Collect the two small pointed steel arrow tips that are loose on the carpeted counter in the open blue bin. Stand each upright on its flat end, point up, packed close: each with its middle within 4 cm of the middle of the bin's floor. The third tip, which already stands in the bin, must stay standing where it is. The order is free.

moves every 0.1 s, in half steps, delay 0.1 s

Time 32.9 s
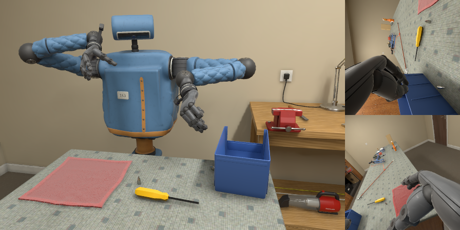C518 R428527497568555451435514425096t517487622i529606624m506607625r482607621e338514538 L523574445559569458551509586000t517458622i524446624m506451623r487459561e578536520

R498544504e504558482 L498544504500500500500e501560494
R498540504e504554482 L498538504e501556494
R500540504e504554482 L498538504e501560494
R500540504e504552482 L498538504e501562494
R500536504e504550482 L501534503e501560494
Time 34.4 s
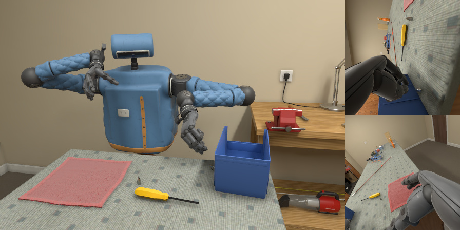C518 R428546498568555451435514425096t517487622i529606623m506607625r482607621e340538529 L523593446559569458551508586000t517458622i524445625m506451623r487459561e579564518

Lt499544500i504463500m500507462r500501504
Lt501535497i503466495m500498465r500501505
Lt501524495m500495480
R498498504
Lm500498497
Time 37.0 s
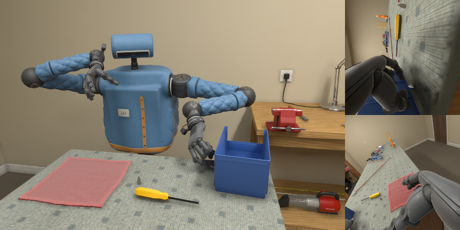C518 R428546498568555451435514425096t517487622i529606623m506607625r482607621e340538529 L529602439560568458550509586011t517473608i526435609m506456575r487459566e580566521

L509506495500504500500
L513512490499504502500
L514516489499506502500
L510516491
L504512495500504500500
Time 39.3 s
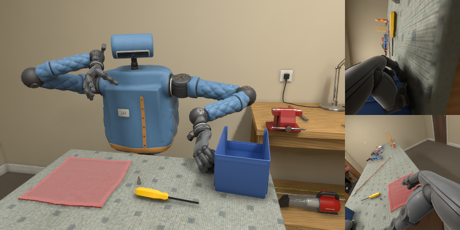C518 R428546498568555451435514425096t517487622i529606623m506607625r482607621e340538529 L533608435556569455555509583001t518467607i525442608m506457573r487460565e582566524

Lm500500497r500500497
Lt501497499i500504498m500500497r500500497
Lm500500497r500500497
Lm500500497
Lt500499500i500502499m500500499r500500499
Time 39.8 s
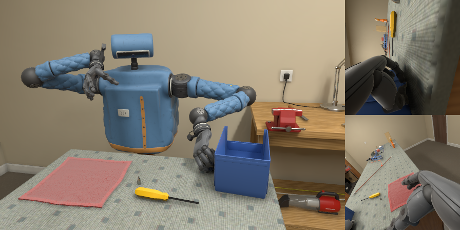C518 R428546498568555451435514425096t517487622i529606623m506607625r482607621e340538529 L533608435556569455555509583000t517466606i525443608m506457569r487460561e582566524

Lt500501500i500500499m500500502r500500502
L498500504499500502500i500499500
L498500504498500504500t500502500i500498500
L498500504498500505500t500503500i500497500
L498500504497500507500t500504500i500495500
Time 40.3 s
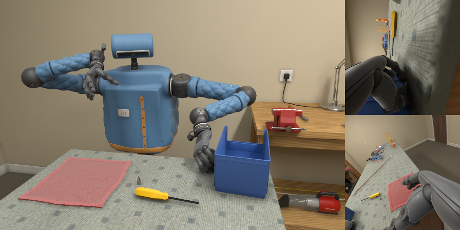C518 R428546498568555451435514425096t517487622i529606623m506607625r482607621e340538529 L533608435555570454555511583001t517467606i525443608m506457570r487460562e582566524

L499500502497500507500t500504501i500495501
L499500502498498505500t500503500i500495501
L497500501498498504500t501500500i500496502
L497500501499500502500t500499500
hold
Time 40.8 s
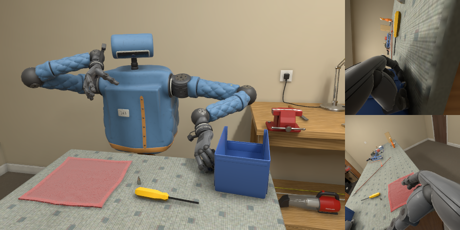C518 R428546498568555451435514425096t517487622i529606623m506607625r482607621e340538529 L533609436552572453553516583007t517471607i525439607m506457570r487460562e583566525

Lt500499500i500497503
Lt500500501i500496503m500500503r500500502
Lt501496501i500502502m500500505r500500505
Lt500495501i499503501
Li499504501
Lt500496500i500504501
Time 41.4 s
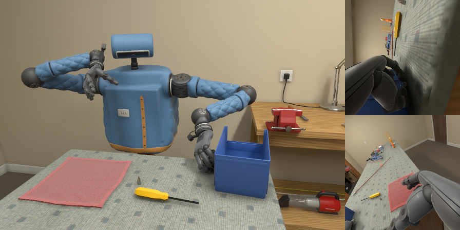C518 R428546498568555451435514425096t517487622i529606623m506607625r482607621e340538529 L533608435551572453554516583003t517468608i525440608m506457574r487460566e583566526

Li499504501
Lt500501499i500501499
Lt501499498i500503498m500500498r500500498
Lt501498497m500500497r500500497
Lt501497498
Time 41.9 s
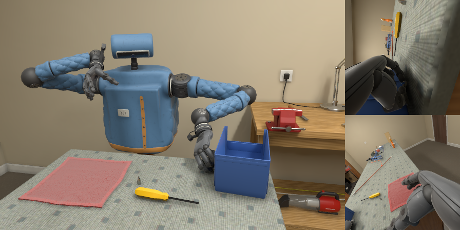C518 R428546498568555451435514425096t517487622i529606623m506607625r482607621e340538529 L533608435551572453553516583000t517466607i525442608m506457574r487460566e583566525

Lt500497499i499504499m500500497r500500497
Lm500500497r500500497
Lt500498500m500500497
Lm500500497r500500497
L500498504m500500497
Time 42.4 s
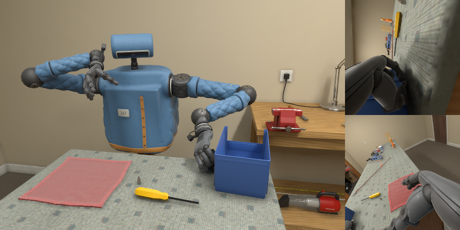C518 R428546498568555451435514425096t517487622i529606623m506607625r482607621e340538529 L533608435551572453553516583000t517465606i525442608m506456569r487460561e583566525

L498496505t501497499i500504498m500500497r500499497
L492490508m500500497
L485484509i500504498r500499498
L481482509502498505500t501498500i500503499m500499498r500499499
L479484508507494514500t500499500i500502499m500499501r500499501
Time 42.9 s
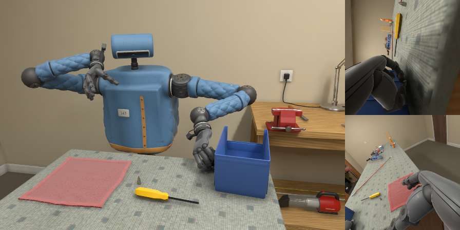C518 R428546498568555451435514425096t517487622i529606623m506607625r482607621e340538529 L531607436551572453553516583000t517465607i525442608m506456565r487459558e583566525

L481488509510490522500m500500502r500500502
L483490508511488524500t500499500m500500503r500501503
L483492508512488527500m500500503
L484492506512488527500
L482492505513486525500
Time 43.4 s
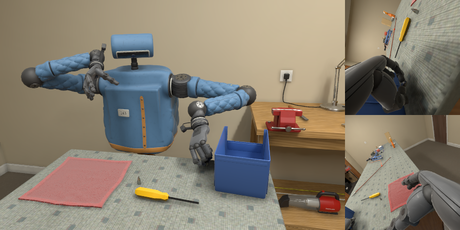C518 R428546498568555451435514425096t517487622i529606623m506607625r482607621e340538529 L526605438539585465542517589000t517465607i525443608m506456567r487459560e582565523

L482492505515486526500t500499499i500501500
L483492504514488528500t501498499i500501500
L488494503508492521500t500496501i500503502m500501507r500501506
L492496503503496508500i500503501
Lt500497501i500504501m500500505
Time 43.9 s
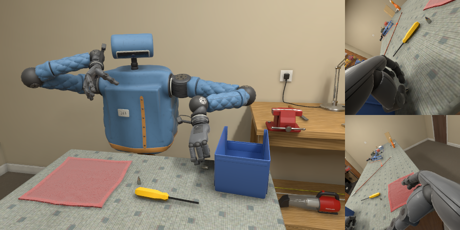C518 R428546498568555451435514425096t517487622i529606623m506607625r482607621e340538529 L521604440521596479528515595000t518463607i525445608m506456570r487459562e581565521

L499496502500500500500t500496500i500503500
Lt500498499i500503499
Lt501497498i500504498m500500497r500500497
Lt501498498i500503498
L497494503502494501500t500501499i500499499r500500498
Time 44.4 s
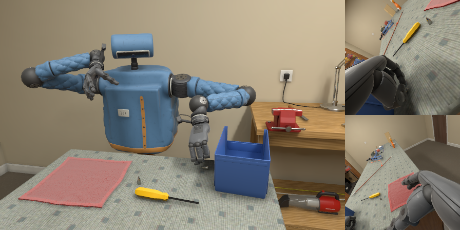C518 R428546498568555451435514425096t517487622i529606623m506607625r482607621e340538529 L521604440520596480527514595000t517460608i524449609m506456574r487460566e580565521

L491492505501484503500t500508502i501491500m500500501r500500501
L491492505502476505500t500513500i501485500m500500503r500500503
L494492504504468506500t500513501i501486501
L494492504503464508500i501491500
L493494506503464508500t500504500
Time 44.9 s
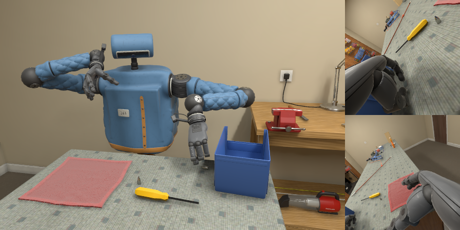C518 R428546498568555451435514425096t517487622i529606623m506607625r482607621e340538529 L520603440520597486510513599008t517471608i526436609m506456574r487460566e578566517

L493492506503464508500
L494492504503464508500
L494492504501464507500
L493492506501464507500
L493492506500464509500
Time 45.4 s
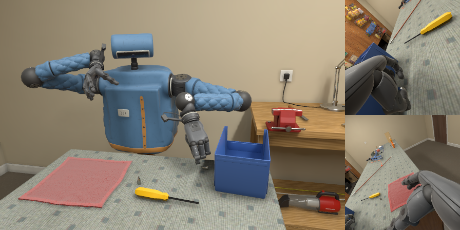C518 R428546498568555451435514425096t517487622i529606623m506607625r482607621e340538529 L518602441515599494474509596013t517474608i526432609m506456575r487460567e572568509

L494494504499464508500
L494494504499464508500
L491492505499464508500e476490474
L491492505499464508500e476474474
L494492504497464507500e481472479
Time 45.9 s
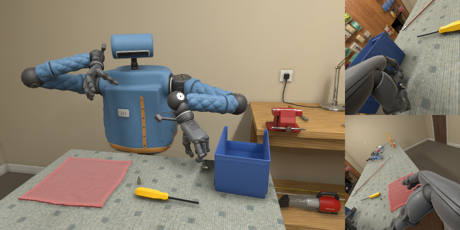C518 R428546498568555451435514425096t517487622i529606623m506607625r482607621e340538529 L516601442508600498442506581013t517474608i526432609m506456575r487460567e566568503

L496492505497464507500e478474480
L496492505497464507500e479474482
L496490505494464508500e482474486
L497490503494464508500e482472486
L502494501495464507500e480472485
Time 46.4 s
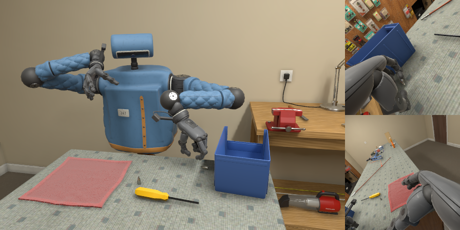C518 R428546498568555451435514425096t517487622i529606623m506607625r482607621e340538529 L515600442501600496417503556013t517474608i526432609m506456575r487460567e561561498

L504496500495462507500e483470488
L504496502493464506500e486468492
L505496502493464506500e486474492
L505496502493464506500e484480491
L504498500492464503500e482480490
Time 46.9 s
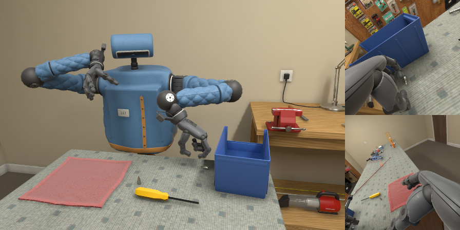C518 R428546498568555451435514425096t517487622i529606623m506607625r482607621e340538529 L516599442497599490403500524013t517474608i526432609m506456575r487460567e558553496

L506498501492464503500e482484490
L505498502492464503500e482486490
L504498502492464503500e481486489
L504498502490464502500e481488489
L504498502490464502500e481490489
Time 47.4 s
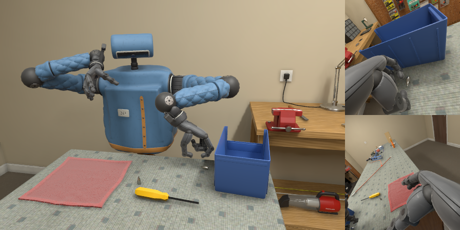C518 R428546498568555451435514425096t517487622i529606623m506607625r482607621e340538529 L518600441499598482401497489013t517474608i526432609m506456575r487460567e554548494

Re497504501 L505500502491464500500e482486492
L506500501491464500500e480478491
Re497504501 L504498500491464500500e475472491
L504498502492464499500e475472493
L504498502492464499500e473474492
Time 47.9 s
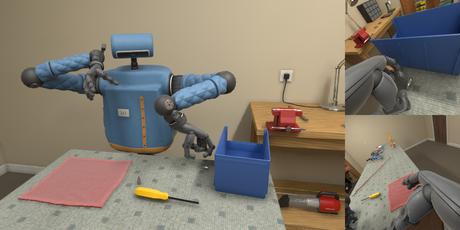C518 R428546498568555451435514425096t517487622i529606623m506607625r482607621e340538529 L520600440506596474411493456013t517474608i526432609m506456575r487460567e549543493

L504500502492464499500e473478492
L504498500493464497500
L504498500491464496500
L506500501491464496500
L504500500493464497500
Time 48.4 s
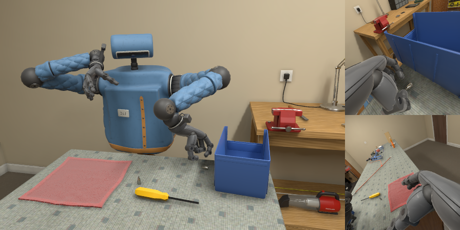C518 R428546498568555451435514425096t517487622i529606623m506607625r482607621e340538529 L521600440518594470431490428013t517474608i526432609m506456575r487460567e544539491

L504500500493464495500
L504500502493464495500
L504498500492466494500
L504498500493470495500
L504500502495476496500
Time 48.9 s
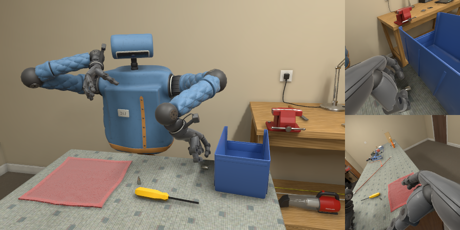C518 R428546498568555451435514425096t517487622i529606623m506607625r482607621e340538529 L523601439533590472459487410013t517474608i526432609m506456575r487460567e540541488

L501498503499488497500
hold
L499496502500500500500
hold
L500498504t500498500i500501500
L503506503
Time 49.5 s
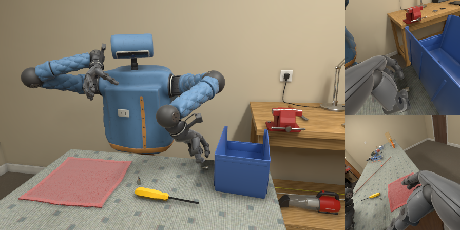C518 R428546498568555451435514425096t517487622i529606623m506607625r482607621e340538529 L524601439537589475469487406013t517474608i526432609m506456575r487460567e538542487

L504516502t500499500
L504526500i500501500
L504530500t500497499i500503499m500500498r500500498e493510497
L504522502t501496499i500504499m500500497r500500497
L500512504t500501500i500500501m500500501r500500501
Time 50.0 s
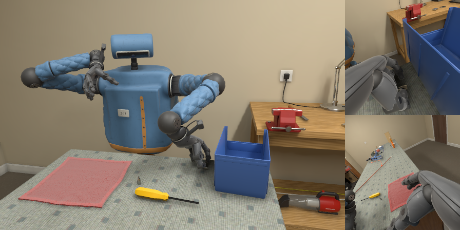C518 R428546498568555451435514425096t517487622i529606623m506607625r482607621e340538529 L525607439537589475469487406011t517473607i526434609m506456575r487460566e538544487

L498510504t500502501i500499501m500500502r500500502
L499508502m500500502
hold
hold
Lt500498499i500501500
Lt500495499i500505500
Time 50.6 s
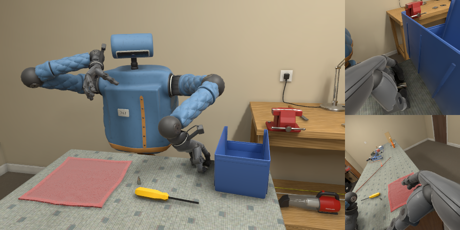C518 R428546498568555451435514425096t517487622i529606623m506607625r482607621e340538529 L525610439537589475469487406011t517473608i526435609m506456575r487460567e538545487

Lt500495500
Li500505500
Li500505500
Lt500499500i500505500
Lt500498500i500505500
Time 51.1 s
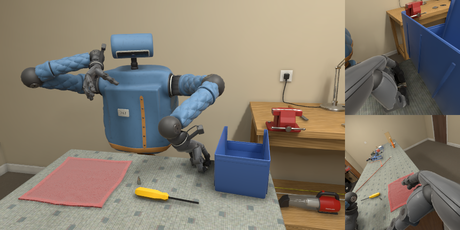C518 R428546498568555451435514425096t517487622i529606623m506607625r482607621e340538529 L525610439537589475469487406002t518468608i525442609m506456575r487460567e538545487

Lt500497500i500505500
Lt500499499i500501499m500500499r500500499
Lt500497498i500502498m500500497r500500497
Li500502497
Lt501495498i500505498m500500497r500500497
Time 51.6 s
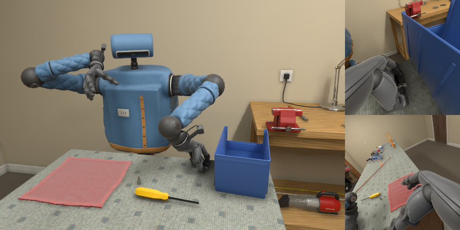C518 R428546498568555451435514425096t517487622i529606623m506607625r482607621e340538529 L525610439537589475469486406000t517467607i525444608m506456573r487460565e538545487

Lt501497499i500503499m500500497r500500497
Lt501498500i500502500m500500497r500500497
Lm500500497
L499498502r500499498
L499500502r500499499
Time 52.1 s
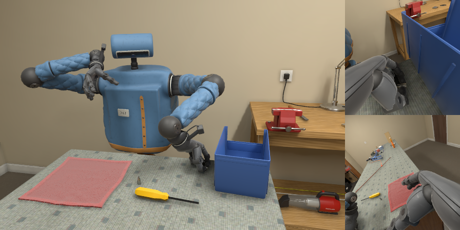C518 R428546498568555451435514425096t517487622i529606623m506607625r482607621e340538529 L525610439537589475469486406000t517467607i525445609m506456569r487460561e538545487

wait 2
Lt501497499i500503499
Lm500500499
Lt501496498i500503498r500499499
Li500504498m500499498r500499498
Lm500500497
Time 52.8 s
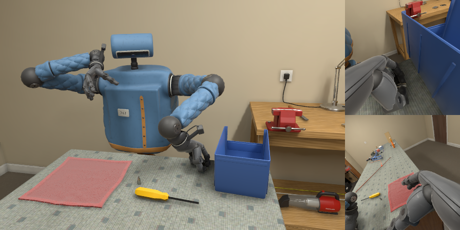C518 R428546498568555451435514425096t517487622i529606623m506607625r482607621e340538529 L525610439537589475469486406000t517467607i525445609m506456567r487458560e538545487

Lm500500497r500499498
Lm500500498r500499498
hold
hold
L500496504
L500490504
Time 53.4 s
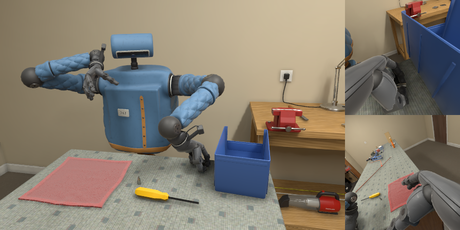C518 R428546498568555451435514425096t517487622i529606623m506607625r482607621e340538529 L525610439537589475469486406000t517467607i525445608m506456564r486457557e538545487

L498486504498512499500t501496499m500499499
L498486504498524499500t501498500i500502499m500499500r500501501
L498488505500532500500m500500502r500501502
L496488505500536500500m500501503r500501503
L494490504500536500500t500498499m500501504r500501503
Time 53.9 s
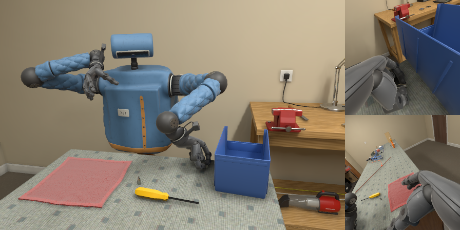C518 R428546498568555451435514425096t517487622i529606623m506607625r482607621e340538529 L525608439532589468452486414000t517467608i525445609m506455565r487458558e541543488

L494492504500536500500
L494492504504536502500
L494492504508534506500
L492492503514532508500
L494494504516532507500
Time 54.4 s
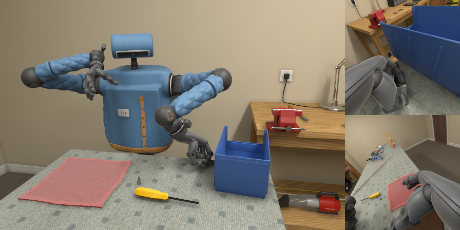C518 R428546498568555451435514425096t517487622i529606623m506607625r482607621e340538529 L522606439517591463426487434000t517467607i525445609m506456568r487459560e546540491

L492496503517532505500
L492494503517530505500
L492494503519530506500
L495494502520532504500
L495494502519532502500
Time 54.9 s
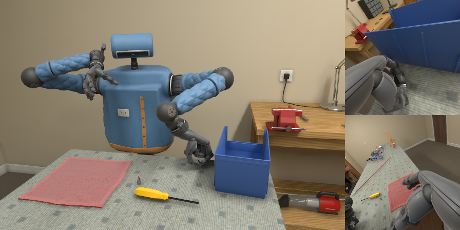C518 R428546498568555451435514425096t517487622i529606623m506607625r482607621e340538529 L520606440502597477410492457000t517467607i525445609m506456568r487459560e548540492

L492494503517532501500
L490494502518532499500e488490497
L491494500518530499500
L491494500519530497500
L493494501519532495500
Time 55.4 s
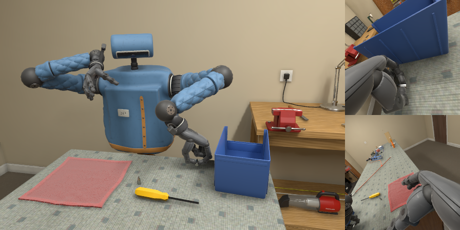C518 R428546498568555451435514425096t517487622i529606623m506607625r482607621e340538529 L518605440498600495401498486000t517467607i525445609m506456568r487459560e547538492

L493496501519532495500
L493496501518530495500
L491496500517532492500
L491496500517532492500
L491494500517530492500
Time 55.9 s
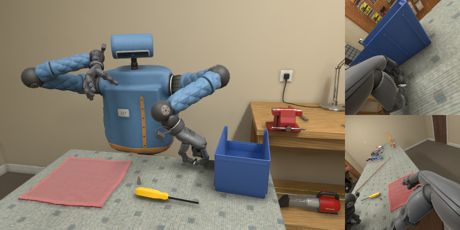C518 R428546498568555451435514425096t517487622i529606623m506607625r482607621e340538529 L516605440506599513401503517000t517467607i525445609m506456568r487459560e543537491

L491494500516530489500
L491496500514532489500
L491496500514532489500
L491496500515532487500
L489496500513532486500
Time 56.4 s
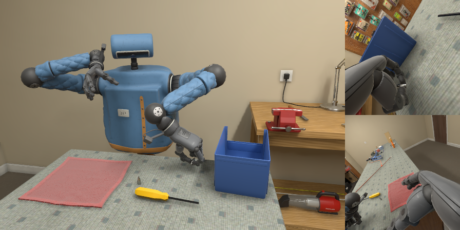C518 R428546498568555451435514425096t517487622i529606623m506607625r482607621e340538529 L514604440521595523412509546000t517467607i525445609m506456568r487459560e539536489

L489496500511532485500
L492496499511530485500
L492496499509530484500
L489496500507532484500
L489498500508532482500
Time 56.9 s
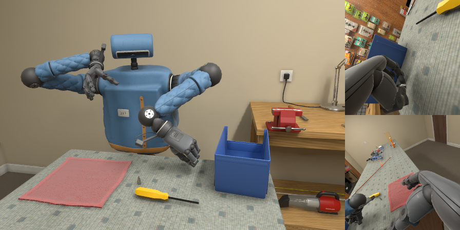C518 R428546498568555451435514425096t517487622i529606623m506607625r482607621e340538529 L513603439543587523431514571000t517467607i525445609m506456568r487459560e535535488

L491498500508532482500
L491498500505532483500
L491500500504530482500e481490498
L491500500504530482500
L491502500502532481500
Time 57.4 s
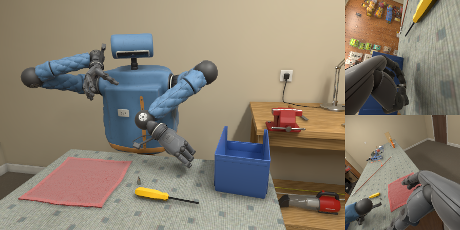C518 R428546498568555451435514425096t517487622i529606623m506607625r482607621e340538529 L511604438563577512459519589000t517467607i525445609m506456568r487459560e531532488

L493504501500532480500
L495504502500530480500
L495506502499524487500
L495510502500516491500
L499510502500508496500
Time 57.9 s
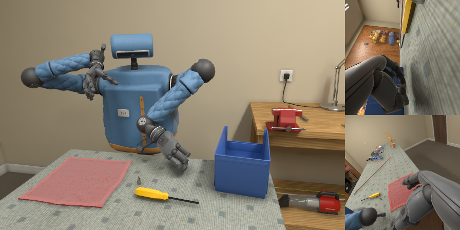C518 R428546498568554451435514425096t517487622i529606623m506607625r482607621e340538529 L509605437575565494488523596000t517467607i525445609m506456568r487459560e529531488

L499508502
L501504503
hold
hold
L499500502
hold
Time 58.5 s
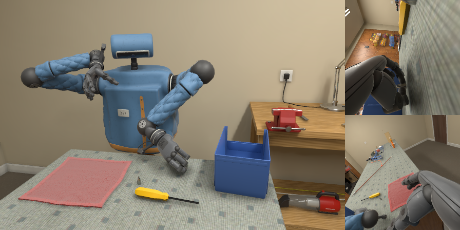C518 R428546498568555451435514425096t517487622i529606623m506607625r482607621e340538529 L509607437576564492490524597000t517467607i525445609m506456568r487459560e528532487

hold
L501498503
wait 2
Lt501498499
Lt500499500i500501500
Lt500501500i500499500
Lt500502500i500498500
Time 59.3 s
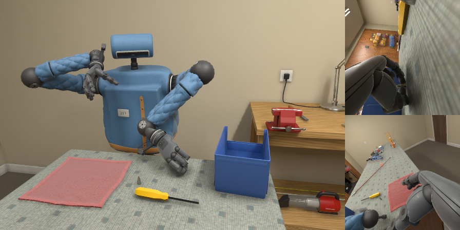C518 R428546498568554451435514425096t517487622i529606623m506607625r482607621e340538529 L509608437576565492490524597000t517467607i525445609m506456568r487459560e528532487

Lt500503500i500498500
Lt500503500i500497500
Lt500505500i501493500m500500502r500500502
Lt500507501i501490500m500500504r500501504
Lt501504500m500500505r500501505
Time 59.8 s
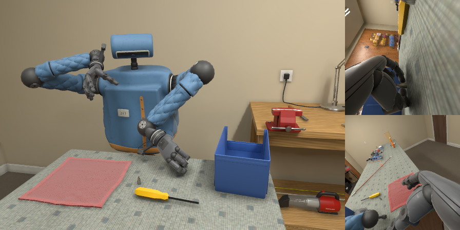C518 R428546498568555451435514425096t517487622i529606623m506607625r482607621e340538529 L509608437576565492490523597005t517471607i525441609m506456569r487459561e528532487

Lm500500504
Lm500500503r500500502
Lr500500501
Lr500500501
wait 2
L499488502
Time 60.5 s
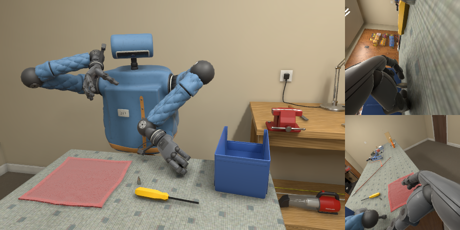C518 R428546498568555451435514425096t517487622i529606623m506607625r482607621e340538529 L509608437576565492490523597013t517475607i526433609m506456575r487460566e528532487

L499480502
L500478504500500504500
L500478504500502511500e527500508
L501478503503502519500e552510512
L505482502504502526500
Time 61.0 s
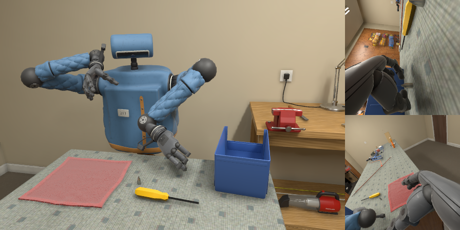C518 R428546498568554451435514425096t517487622i529606623m506607625r482607621e340538529 L509604437573567491490523597013t518475607i526433609m506456575r487460567e531530489

L506482501503502532500e568510523
L505480502503504534500e571516527
L505482502505504535500e564516528
L505480502505502535500
L505480502503502534500
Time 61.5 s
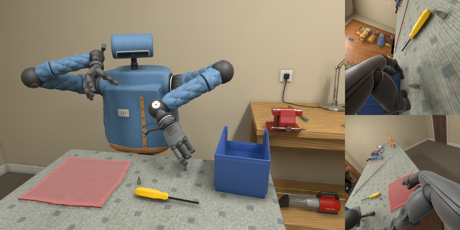C518 R428546498568554451435514425096t517487622i529606623m506607625r482607621e340538529 L510600437550586493487515598013t518475607i526433609m506456575r487460567e550533496

L504482502503504534500
L505482502505504535500
L505482502505504535500
L505484502503502534500
L505484502503502534500
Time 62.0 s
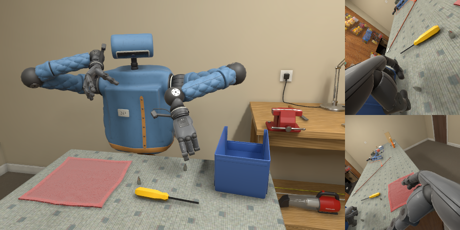C518 R428546498568555451435514425096t517487622i529606623m506607625r482607621e340538529 L510596437519598496487507599013t518475607i526433609m506456575r487460567e564537505

L505484502503504532500
L505486504503502528500
L505490504503502519500
L501492503502502512500
L498494504499500506500
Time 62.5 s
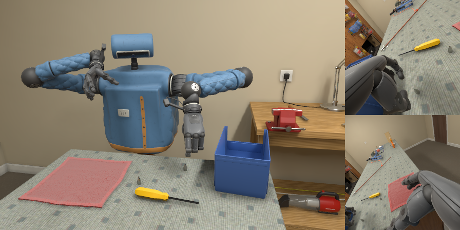C518 R428546498568555451435514425096t517487622i529606623m506607625r482607621e340538529 L511593437492600499488500599013t518475607i526433609m506456575r487460567e573543513

hold
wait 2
L499498502t500501501i500498502
Lt499506508i500491510
Lt499520515i502477516
Lt499530514i502470513
